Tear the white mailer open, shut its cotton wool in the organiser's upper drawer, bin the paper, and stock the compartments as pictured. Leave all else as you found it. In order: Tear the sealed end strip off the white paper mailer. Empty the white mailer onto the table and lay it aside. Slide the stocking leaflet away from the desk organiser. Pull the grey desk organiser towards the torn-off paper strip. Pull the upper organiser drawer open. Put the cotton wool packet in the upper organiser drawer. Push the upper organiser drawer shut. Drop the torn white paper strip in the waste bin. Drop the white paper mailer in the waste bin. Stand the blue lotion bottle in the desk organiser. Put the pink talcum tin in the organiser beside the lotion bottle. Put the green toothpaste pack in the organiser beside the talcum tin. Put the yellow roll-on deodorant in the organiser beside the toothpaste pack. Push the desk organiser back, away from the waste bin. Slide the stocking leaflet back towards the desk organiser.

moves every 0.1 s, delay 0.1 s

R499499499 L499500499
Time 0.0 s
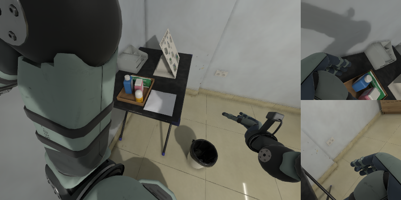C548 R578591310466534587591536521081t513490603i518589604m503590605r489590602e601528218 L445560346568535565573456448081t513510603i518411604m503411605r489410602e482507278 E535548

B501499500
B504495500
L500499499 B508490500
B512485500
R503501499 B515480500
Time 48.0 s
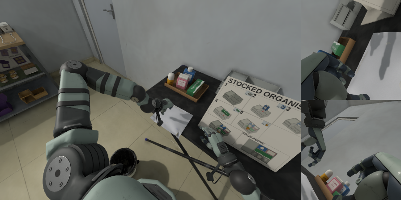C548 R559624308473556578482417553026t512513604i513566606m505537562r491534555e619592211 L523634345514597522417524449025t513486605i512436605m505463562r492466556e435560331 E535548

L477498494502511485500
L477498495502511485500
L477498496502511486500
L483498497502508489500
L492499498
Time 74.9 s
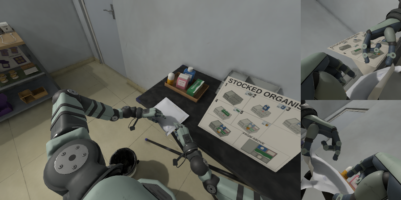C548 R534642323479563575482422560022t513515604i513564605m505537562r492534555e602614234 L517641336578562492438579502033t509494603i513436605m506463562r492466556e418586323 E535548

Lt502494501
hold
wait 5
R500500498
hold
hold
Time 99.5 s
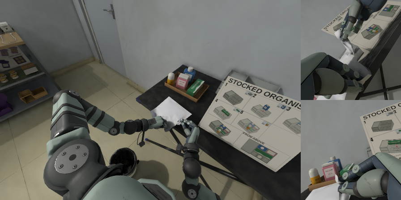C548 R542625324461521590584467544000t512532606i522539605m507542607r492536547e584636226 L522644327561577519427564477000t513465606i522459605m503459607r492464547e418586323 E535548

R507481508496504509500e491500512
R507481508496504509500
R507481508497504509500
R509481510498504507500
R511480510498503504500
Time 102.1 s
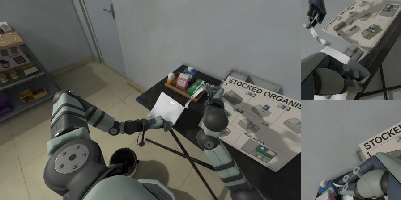C548 R563585347471521593595500530000t509531606i519536603m507541607r492536547e579623250 L522644327561577519427564477000t513466606i522459605m503459606r492464547e418586323 E535548

R510481506e490497509
R509483505
R505490502
hold
hold
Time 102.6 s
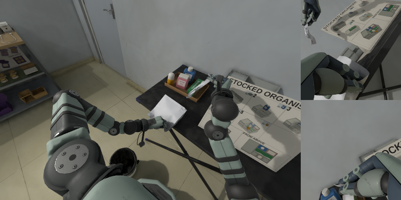C548 R567578350471521593595500530000t509532606i519537604m503540606r492536547e575621254 L522644327561577519427564477000t513466606i522459605m503460606r492464547e418586323 E535548

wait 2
R494507493500499495500
R488516486499497490500
R484521481499496486500e520505482
R481525479499495483500e521502482
R480526478499495482500e519500484
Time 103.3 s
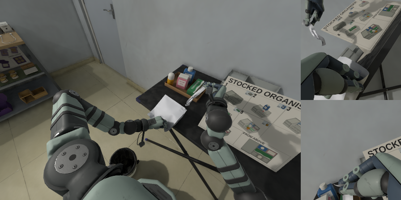C548 R561585344471527592593484534000t509532606i519537604m503540606r492536547e581622249 L522644327561577519427564477000t513466606i522459605m503460606r492464547e418586323 E535548

R480527478499495483500e514500487
R480527478499495483500e509503489
R481526478499495483500e505506489
R485524479498494483500e507506486
R491520481497493483500 L501497499
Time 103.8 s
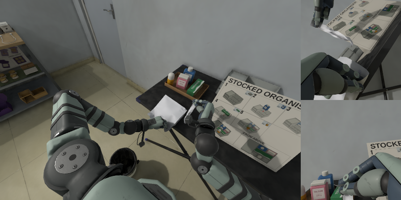C548 R551601333472538588579457544000t509532606i519537604m503540606r492536547e588623242 L522645327561577519427564477000t513466606i522459605m503460606r492464547e418586323 E535548

R501513483495492484500 L501488500501500501500
R511507484494492486500 L502480501502500503500
R516504484493492486500 L506481503505501508500
R518503485493491486500 L509485505509501513500
R520503485492491486500 L511486507511501515500
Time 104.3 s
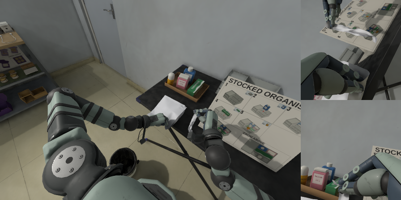C548 R554607324473555579556442559000t512533606i520539604m503539606r492536547e603617229 L523638328554581523421559481000t513468606i521461605m503462605r492464547e416583322 E535548

R523505484492492486500 L512486508511501515500
R522506485492491486500t502512496 L514484509511501515500
R519504487492491486500e515470478 L514483510511501514500
R517505487491492486500 L514484511512501514500
R515507488491492487500t501498500i500503501m502505501r500500501 L516487512512501514500
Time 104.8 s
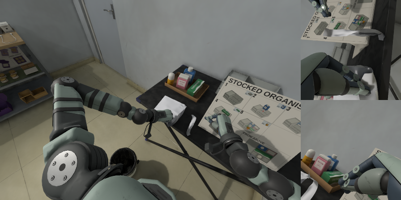C548 R565610317478572566529440574000t512539605i520538604m503536604r492536547e618598214 L527634332530588538407535493000t521478607i519465603m504467602r492464547e423574327 E535548

R510512492489494488500r500499504 L517490513512501514500
R502517498487496488500r500498506 L517492514512501514500
R495521504485497489500t500499500r500498505 L518494514512501514500
R493523506485499490500r500499504 L519495515513500514500e552473504
R492525505485500490500t501499499i500501500m500503501 L513501509511501516500
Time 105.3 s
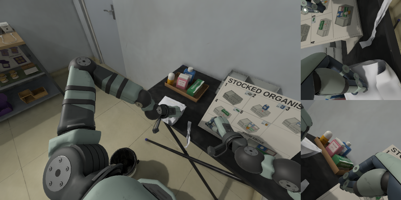C548 R566619315491588546509455589000t513538605i520541605m505539604r492534553e619587218 L532631339506583555400507500000t517469607i520463604m504467602r492464547e443557333 E535548

R491523503487500491500i501501500 L510496507511501515500
R493523502490500494500m499503501r500500501e489502525 L508496506511501515500
R497525501493500497500t501502499i501500500m499502501r500501500e493511512 L508498506511501515500
R500526501495499498500m499501501r500500498e496514504 L508499505509501513500
R501525501497500499500t501502499 L506499503506501510500
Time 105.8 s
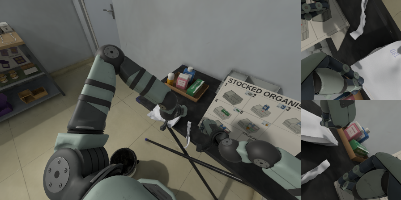C548 R563633316501596528505472596000t513538603i521540605m504540604r492534555e614586233 L537630343486569571402479501000t513463605i521461605m504466603r492464547e469547330 E535548

R500524501497500500500r500500498 L502499501504500505500
R499520501i500501500r500501498 Lt499500499i499498500m501493502r500501502
R499512500499500500500t500501499 Lr500501505
Li499499500r500501506
Lt499497499i499502500m501497502r500501504
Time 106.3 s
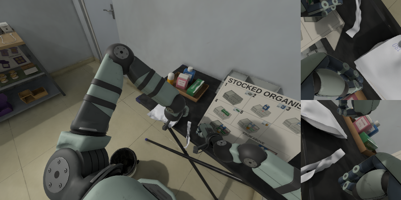C548 R564643317501597524505476597000t512538603i520540605m504540605r492535551e613592233 L537630344482564574404472500000t513464605i521458605m504462603r492465551e477545328 E535548

Lt499496499i499502500
Ri501502501m500502501 Lt499497499
Rt500501499 Lt499499499i499502499m500497501
Ri501502501 Lt499500499i499501499m500496501r500500501
R499499500
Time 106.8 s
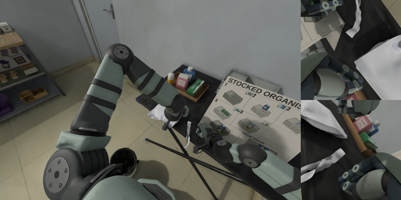C548 R564643317501597524505476597000t513538602i521542605m504540605r492535551e613592233 L537630344482564574404472500000t514464605i520458605m505462603r492466553e477545328 E535548

Lt500497499i500501500m500497502
Lt500495499
Lr500500499
Lt499497499i500501500
Lt499499499i499501500
Rm500501500
Lr500500501
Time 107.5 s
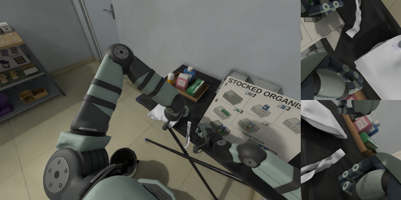C548 R564643317501597524505476597000t513538602i522543606m504541605r492535551e612592233 L537630344482564574404472500000t513464604i520457606m505461604r492466553e477545328 E535548

Ri499499499 Lt500497498i500502499r499500500
Lt500496498r500500499
Li499502499
L497499501498501498500t499499500i499500500m500496502
L493498503496502493500t499509501i500492501m500487502r500500501
L487496504494502489500t499519501i501482501m500479503r500500502
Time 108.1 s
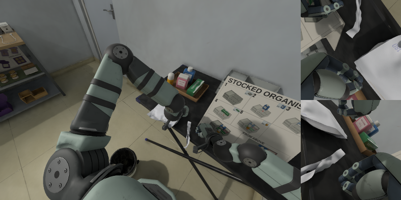C548 R563643317501597524505476597000t513538602i521543605m504541605r492535551e612592233 L537630344483566574404473501000t514464604i520457606m505461604r492466553e474545329 E535548

L484496505493502486500t499521500i501482500m500480501r500500503
L483495506492503485500i499487499m500486499r500500502
L483495506492503485500i499493499m500493499
Ri499498500 L483495505492503485500t500502500e437532495
L484496505492503485500i500499500
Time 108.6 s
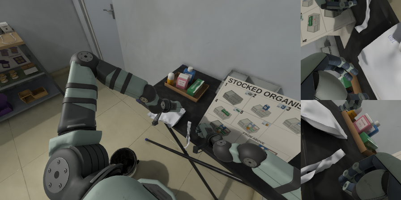C548 R564643317501597524505476597000t513538602i521543605m504541605r492535551e613592233 L530628347504577564400499507036t512485604i520437606m505436605r492466556e444554332 E535548

L484496506492503484500m501501500
L484496506492503484500
Rt499501500 L483496506492503485500
L484496506492503485500
L484496506491503484500
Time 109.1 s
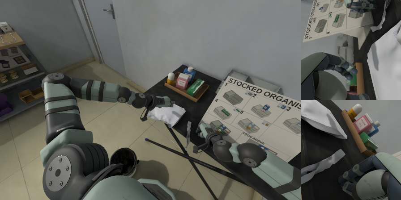C548 R564643317501597524505476597000t513538602i521542606m504541605r492535551e613592233 L522626350530581551405529510037t512486604i520436606m506437605r492466556e417569323 E535548

L484496506491503484500
L482498504491502485500
L478501500491502486500
L472506496490501487500
L467510492488500488500
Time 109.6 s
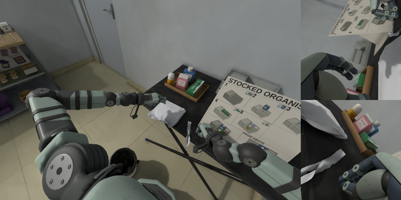C548 R564643317501597524505476597000t513538602i521542606m504541605r492535551e613592233 L513625353555576536418556507037t512486604i520436606m506437605r492466556e405577313 E535548

L463512489486499489500
L462514487486499489500
L466513488488499490500
L474510491491499492500
L484506494494499496500
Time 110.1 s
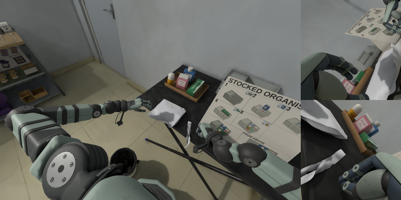C548 R564643317501597524505476597000t513538602i521542606m504541605r492535551e613592233 L495631347570569519432572490037t512486604i520436606m506437605r492466556e395584299 E535548

L493502497497500498500
hold
hold
R500499499
hold
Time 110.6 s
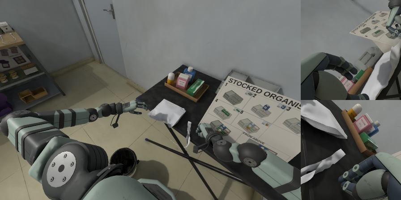C548 R564643317501597524505476597000t513538602i521542606m504541605r492535551e613592233 L490633346573567516435575486037t512486604i520436606m506437605r492466556e394585296 E535548

Ri499498499
L501498498
hold
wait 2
L505507499501501496500t500496500i500504500m500504500
L509514499502502493500t500495500i500505500m500505500
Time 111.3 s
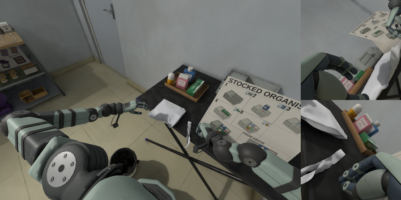C548 R564643317501597524505476597000t513539602i521542605m504541605r492535551e613592233 L490633346573567516435575486037t512486604i520436606m506437605r492466556e394585296 E535548

L509516500502502493500t500498500i500502500m500501500e540484557
L508513500502502493500t500495499i499503499m500502499r500500499
L510511497502503493500t500499500i500501500m500501500r499500500
L512508497502502495500t500498500i500502500r499500500
L513507499501501497500t500495499i500504499m500503499r500500499
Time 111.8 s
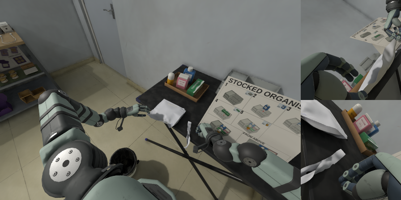C548 R564643317501597524505476597000t513539602i521542605m504541605r492535551e613592233 L495641345581557514444582490027t513480604i520441605m506441605r492466555e412582319 E535548

L513507500t500500501i500499500m499500500r501500500
L511506501t500501500i500499500m500499500e508509504
L506503501m500499501r500500501
Lt500501500
hold
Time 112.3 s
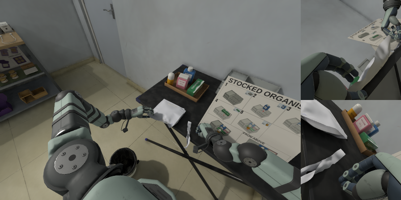C548 R564643317501597524505476597000t513539602i521542605m504541605r492535551e613591233 L501644346583554513446584491026t512479604i520442605m505441605r492466555e419587324 E535548

hold
Lt500498500i500502500m500503500
Lt500495500i500504500m500505500
Li500504500m500506500
Lt500496500i500504500m500506500
Lt500496500i500504500m500506500
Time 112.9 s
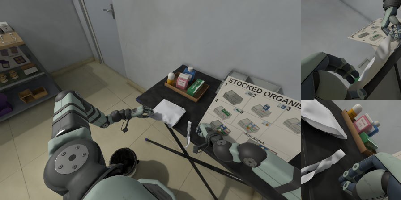C548 R564643317501597524505476597000t513539602i521542605m504541605r492535551e613591233 L501644346583554513446584491018t512476604i520445605m505446606r492466556e419587324 E535548

Lt500496500i500504500m500506500
Lt500496500i500504500m500506500
Lt500496500i500504500m500506499
Lt500496500i500505500m500505499
Lt500495500i500505500m500503500
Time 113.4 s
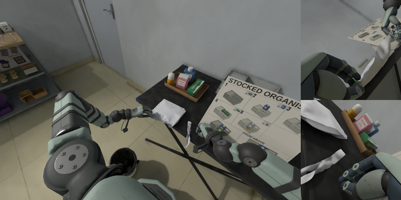C548 R564643317501597524505476597000t513539602i521542605m504541605r492535551e613591233 L501644346583554513446584491005t513471604i520451605m505455605r492466556e419587324 E535548

Lt500495500i500505500m500502500
Lt500495500i500505500m500505500
Lt500494500i500505499
Lt500493499i499506498
Lt500493498i499503499
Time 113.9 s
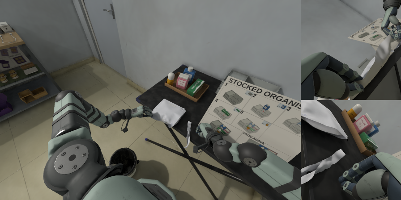C548 R564643317501597524505476597000t513539602i521542605m504541605r492535551e613591233 L501644346583554513446584491000t513468606i521458606m506458607r492466556e419587324 E535548

Lt501488496i498504498m499507496r500500498
Lt501484494i498506498m498509495
Li498506498r500500497
Lt501485495
Lr500500498
Lr500500498
Lr500500498
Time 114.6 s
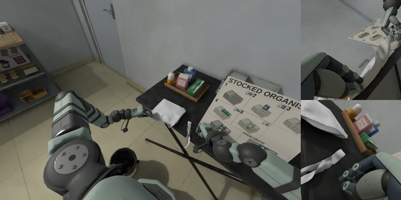C548 R564643317501597524505476597000t513539602i521542605m504541605r492535551e613591233 L501644346583554513446584491000t512467606i520459605m504460606r492466552e419587324 E535548

Lr500500498
Lr500500498
Lr500499498
Lr500499498
hold
Lr500499499
Lr500499499
Lr500499499
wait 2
L503490502502501504500
L507481504504502508500
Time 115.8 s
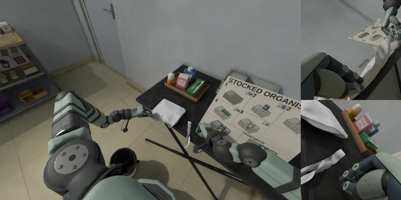C548 R564643317501597524505476597000t513539602i521542605m504541605r492535551e613591233 L501644346583554513446584491000t512467606i520459605m504460606r492464547e419587324 E535548

L511474506505502509500m501505497
L516468508506503509500
L523464510507503508500t497474493
L530460513508503508500t495467493
L535455514509504509500
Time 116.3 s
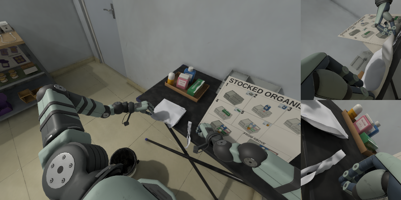C549 R564642317502597524505476597000t513539602i521542605m504541605r492535551e614591232 L506637348571569513431572499015t522493607i518464603m505467602r492464547e412576319 E535548

L538449515510505509500
L501498497500500500500t483485504i501498501m500497502r500502509 B500500500
L503498498t485495502i500499500m500498501r500502507
Lt488492502i500502499m500501500r500501503
Lt492491502i499503499r500500498
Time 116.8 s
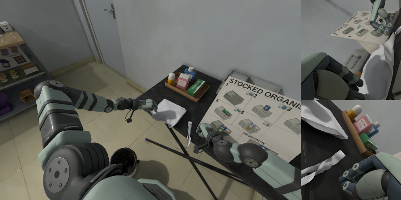C548 R564642317501597525505475597000t513539602i521542605m504541605r492535551e614592233 L510636349565575513424565501029t522506605i519464603m505465604r492466553e413572321 E535548

hold
Lt495491502r500500498
L500498499t496505498i502496501m501496502r500500499
Rt500500499 L500498498501500500500t497503498r500500505
Lt498502499m500496502
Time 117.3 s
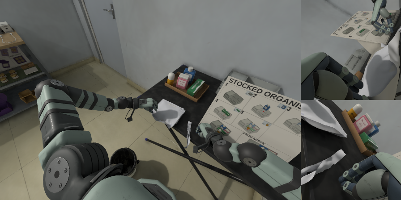C548 R564643317501597524505476597000t513539602i521542605m504541605r492535551e613592233 L510635350565575513425566502022t514500606i518466602m505466603r492466550e413572321 E535548

L500499499t499498500r500500504
Lt500496500
Lt500498499
Lt500499499
Lt500497500
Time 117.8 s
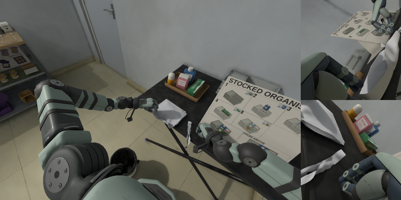C548 R564643317501597524505476597000t513538601i521542605m504541605r492535551e613591233 L510635350565575514425566502023t513499605i519465603m505462605r492466556e413572320 E535548

Lt500494500i501494502m500496500
Lt500494500i501493503
Rt500501500 Lt500493500i501496502m501500500
Lt500492500i501499500m500503500
Lt500490500m500503500
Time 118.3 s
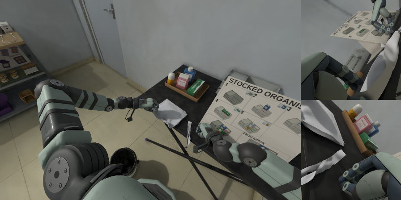C548 R564643317501597524505476597000t513538602i521542605m504541605r492535551e613591233 L510635350565575514425566502019t513492605i519461605m506460605r492466556e413572321 E535548

Lt500489500
Lt500489500
Lt500491500
Lt500491500
Lt500492500
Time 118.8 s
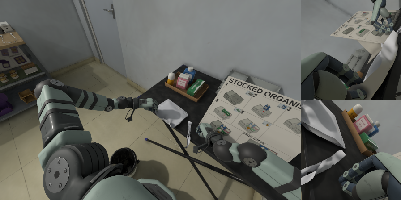C548 R564643317501597524505476597000t513538602i521542605m504541605r492535551e613591233 L510635350565575514425566502003t513477605i520462604m505462605r492466556e413572320 E535548

Lt500493500i500496502
Lt500493500
Lt500492500
Lt500492499
Lt500491499
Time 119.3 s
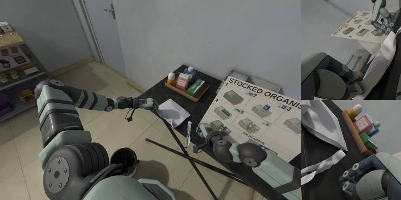C548 R564643317501597524505476597000t513538602i521542605m504541605r492535551e613591233 L510635350565575514425566502000t513470606i520458606m506460606r492466556e413572320 E535548

Rm501500500 Li500503499
Lt500490497i499505498m499505497r500500499
Lt501486495i498507498m499508496r500500497
Lt501485494i498507497
Lm498508496r500500498
